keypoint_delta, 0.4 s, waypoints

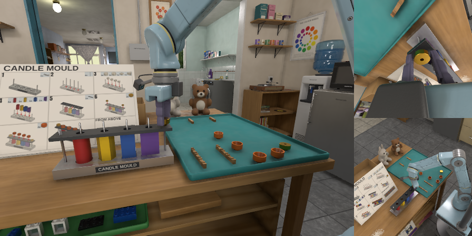R -30 116 452, 0 100 0, -31 0 -95, 33. Base. Camera 232, 0 25 97, 100 1 0

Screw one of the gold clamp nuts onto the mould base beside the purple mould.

R487500501452500503546499493 B500500500
